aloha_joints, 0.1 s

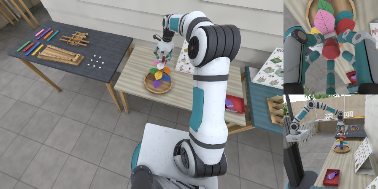R joints -18 40 77 0 63 104, 664 198 1033, 0 0 -100, 8 -100 0, 52, tips 0 -34 147, 32 -10 147, 20 28 146, -19 27 147, -32 -10 146. Torso joints 721. Camera 7 203 1649, 47 11 -88, 23 -97 0
[-0.314, 0.693, 1.350, 0.002, 1.096, 1.809, 0.33, 0.000, -0.034, 0.147, 0.032, -0.010, 0.147, 0.020, 0.028, 0.146, -0.019, 0.027, 0.147, -0.032, -0.010, 0.146, 0.721]

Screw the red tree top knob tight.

[-0.314, 0.672, 1.334, 0.002, 1.132, 1.809, 0.38, 0.000, -0.040, 0.147, 0.037, -0.012, 0.147, 0.023, 0.032, 0.146, -0.023, 0.032, 0.147, -0.038, -0.012, 0.146, 0.721]
